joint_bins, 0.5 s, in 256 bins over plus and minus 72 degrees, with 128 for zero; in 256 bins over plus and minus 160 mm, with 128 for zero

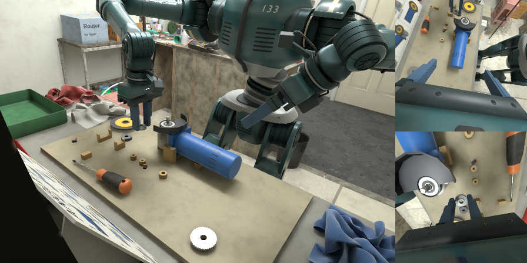R joints 97 31 -108 102 -86 76 -21, 443 -107 99, -1 0 -100, 100 1 -1, 29. L joints 92 76 -88 118 -57 67 -53, 379 203 216, 0 -64 -77, -100 0 0, 110. Torso joints 428. Base. Camera 875 405 438, -71 -52 -47, -62 78 7

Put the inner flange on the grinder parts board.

118 127 124 121 120 120 125 0 128 128 128 128 128 128 128 255 128 128 128 128
